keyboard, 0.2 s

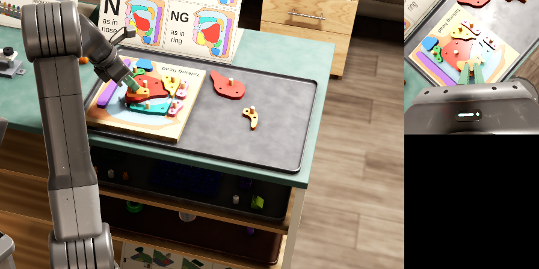R -154 1068 1307, 45 86 26, 51 -1 -86, 10. Base. Camera 1168, 2 69 72, 100 -2 0

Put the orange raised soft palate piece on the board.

> a32 f2 w2 e7 x10
